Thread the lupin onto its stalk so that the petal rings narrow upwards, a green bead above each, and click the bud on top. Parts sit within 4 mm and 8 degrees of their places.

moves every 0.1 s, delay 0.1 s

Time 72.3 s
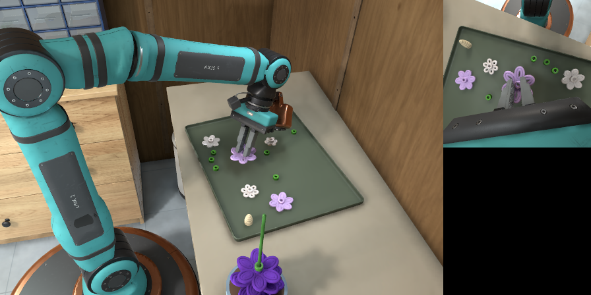C542 R513676440473591468424501565014

R501453446
R501455444
R501455443
R501455443
R501455443
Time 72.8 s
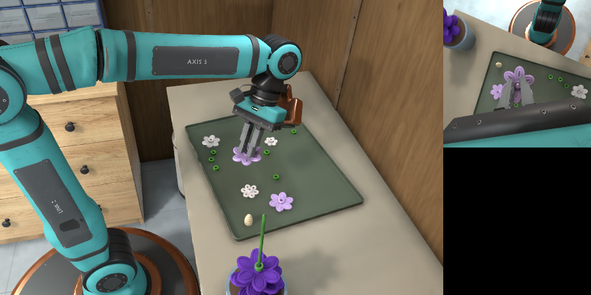C542 R514657416473591468424500565014

R501454444
R501455444
R501454444
R501455443
R501455443
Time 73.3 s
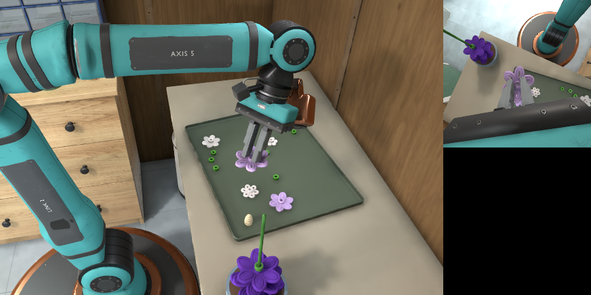C542 R515638393473591468424500565014

R501456442
R501458442
R502462441
R502467443
R501475452
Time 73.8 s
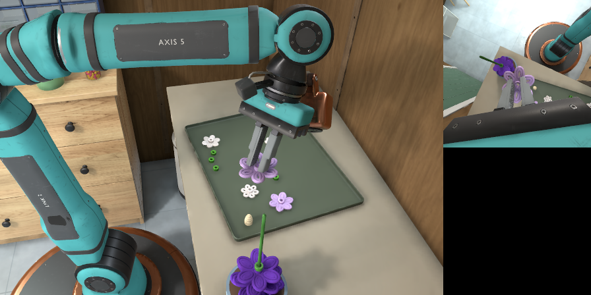C542 R515621368473591469424500565014

R501484465
R500492480
hold
hold
hold
